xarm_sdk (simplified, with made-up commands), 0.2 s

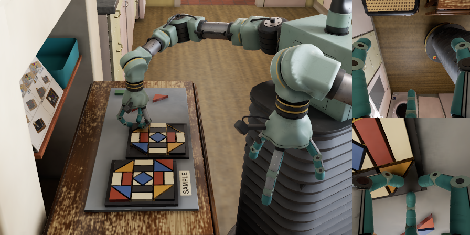R 454 -429 780, 0 1 -100, 28 -96 -1, 28, tips 0 -22 132, 19 11 133, -19 10 133. L 466 275 1052, 0 0 -100, 0 -100 0, 142, tips 0 82 147, 71 -41 147, -71 -41 147. Base. Camera 1002 745 1600, -44 -73 -52, -86 51 1
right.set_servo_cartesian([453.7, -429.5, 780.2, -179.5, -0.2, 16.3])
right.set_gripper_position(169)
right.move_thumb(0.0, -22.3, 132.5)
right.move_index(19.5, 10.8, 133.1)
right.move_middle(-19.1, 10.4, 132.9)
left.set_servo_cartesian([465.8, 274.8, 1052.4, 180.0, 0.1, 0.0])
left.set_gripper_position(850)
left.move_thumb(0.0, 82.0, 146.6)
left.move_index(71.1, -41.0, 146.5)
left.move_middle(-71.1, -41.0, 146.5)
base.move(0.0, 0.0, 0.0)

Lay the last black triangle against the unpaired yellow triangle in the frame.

right.set_servo_cartesian([453.3, -429.5, 779.4, -179.6, -0.2, 16.2])
right.set_gripper_position(81)
right.move_thumb(0.0, -20.3, 131.4)
right.move_index(17.5, 9.8, 132.1)
right.move_middle(-17.1, 8.4, 131.9)
left.set_servo_cartesian([465.6, 274.7, 1052.5, 180.0, 0.1, 0.0])
